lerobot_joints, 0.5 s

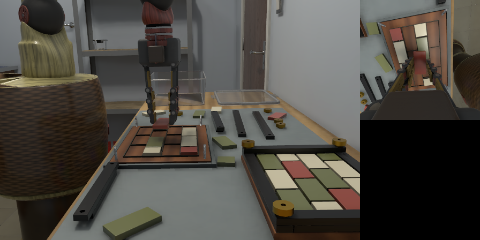R joints 53 7 37 105 0 30 62, 312 -373 90, 0 -1 -100, -91 42 -1, 35. Torso joints 255. Camera 140 -1132 268, 26 93 -24, 96 -28 -3
{"j1.pos": 52.9, "j2.pos": 7.0, "j3.pos": 36.8, "j4.pos": 105.1, "j5.pos": -0.4, "j6.pos": 30.2, "j7.pos": 62.4, "grip.pos": 26, "t1.pos": 255.5}

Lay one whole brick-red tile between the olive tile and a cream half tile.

{"j1.pos": 49.5, "j2.pos": 5.1, "j3.pos": 39.7, "j4.pos": 109.4, "j5.pos": 0.0, "j6.pos": 25.2, "j7.pos": 58.4, "grip.pos": 17, "t1.pos": 255.5}
